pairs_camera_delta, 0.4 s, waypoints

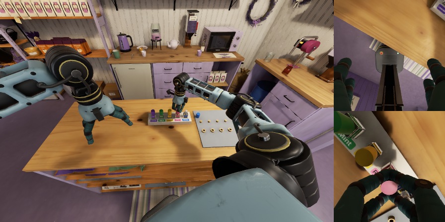R 75 -8 740, 0 69 73, 56 -60 57, 0, tips 19 -3 130, 19 4 130, -19 3 130, -19 -4 130. L -200 58 390, 0 68 73, 84 -39 37, 112, tips 19 66 131, 19 -66 131, -19 -66 131, -19 66 131. Head -33 47. Camera 637, 0 -69 -73

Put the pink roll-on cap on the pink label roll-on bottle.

R: position x=+0 y=+1 z=+1 rotation rx=+0.0 ry=+42.8 rz=+45.5 thumb thumb_x=+0 thumb_y=+11 thumb_z=-6 index index_x=+0 index_y=-17 index_z=-10 middle middle_x=+0 middle_y=-16 middle_z=-9 ring ring_x=+0 ring_y=+15 ring_z=-8 | L: position x=+0 y=+0 z=+0 rotation rx=+0.0 ry=-0.1 rz=-0.1
